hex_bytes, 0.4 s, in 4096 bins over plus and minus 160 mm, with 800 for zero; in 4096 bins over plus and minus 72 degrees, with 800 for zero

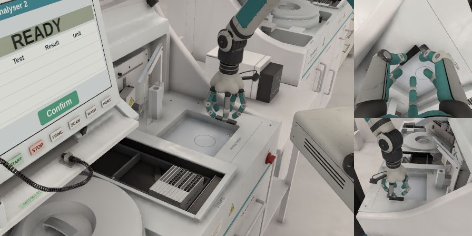R 181 714 1217, 0 100 0, -61 0 -79, 54, tips 0 -35 146, 33 -11 147, 20 28 147, -20 28 147, -33 -11 147. Camera 792, 2 52 85, 100 -4 0

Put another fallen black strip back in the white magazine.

7FD8027F97F27FE74CA8F800800800800800800800800800800800800800800800
